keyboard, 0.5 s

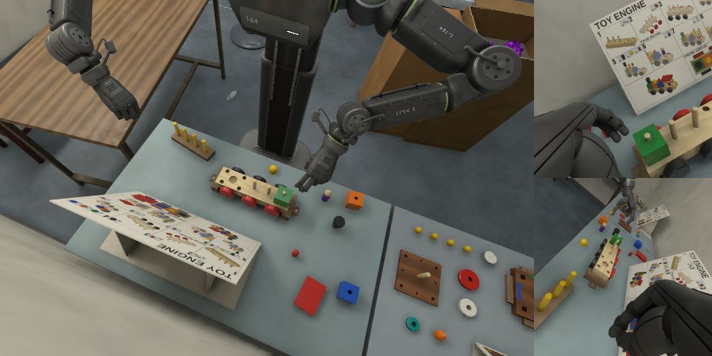R -326 594 487, 0 100 0, 80 0 -61, 0, tips 9 40 101, 18 39 104, 6 37 57, -8 34 51, -18 33 46. L 139 648 343, -27 96 11, 35 -1 94, 53, tips 12 -6 105, 20 -72 105, 6 -72 105, -8 -34 55, -18 -33 49. Base. Camera 801, 5 89 46, 100 -6 0

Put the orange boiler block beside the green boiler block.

R> d1 L> d48 f19 s3 k1 q1 l4 z4 thumb 0 2 0 index 0 -3 0 middle 0 -2 0
